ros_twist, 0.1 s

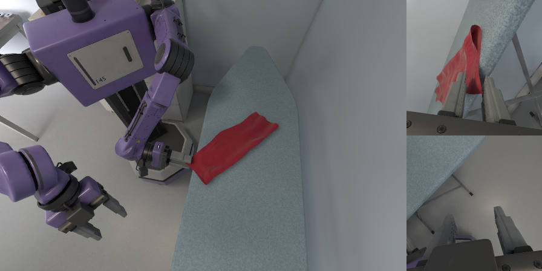R 581 -202 1036, 41 8 -91, 18 -98 0, 59. L 499 47 882, 68 69 -24, 2 -34 -94, 26. Camera 745 -19 1512, -42 24 -87, 56 83 -4

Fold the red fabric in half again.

right_twist: {linear: {x: 0.000, y: 0.000, z: 0.000}, angular: {x: 0.00, y: 0.00, z: 0.00}}
right_gripper: {position: 0.059}
left_twist: {linear: {x: 0.003, y: 0.003, z: 0.016}, angular: {x: 0.00, y: 0.00, z: 0.00}}
left_gripper: {position: 0.000}
